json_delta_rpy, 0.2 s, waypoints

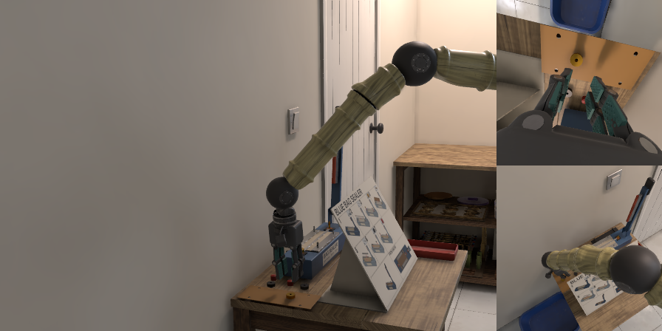R 891 -452 73, -10 -8 -99, 69 -73 -1, 35. Base. Camera 1432 1054 691, -27 -94 -19, -96 28 -3

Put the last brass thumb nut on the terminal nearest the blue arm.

{"arm": {"position": {"x": 9.2, "y": 25.5, "z": -15.4}, "rotation": {"roll": -0.5, "pitch": 0.6, "yaw": 1.7}}}
